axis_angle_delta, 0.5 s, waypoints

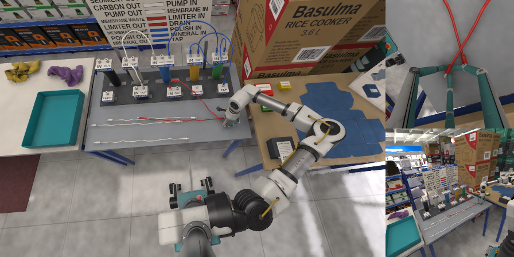R 517 -297 772, 1 1 -100, 58 -81 0, 16, tips 0 -15 200, 11 7 200, -13 8 199. Base. Camera 154 -17 1739, 36 -5 -93, -16 -99 0

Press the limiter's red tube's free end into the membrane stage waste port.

position: -1.2 -0.3 0.0; rotation: -0.59 0.80 -0.01 9.5; gripper: 0.5; thumb: 0.0 2.1 -0.8; index: -1.8 -1.6 -0.9; middle: 1.9 -1.5 -0.9
base: 0.0 0.0 0.0
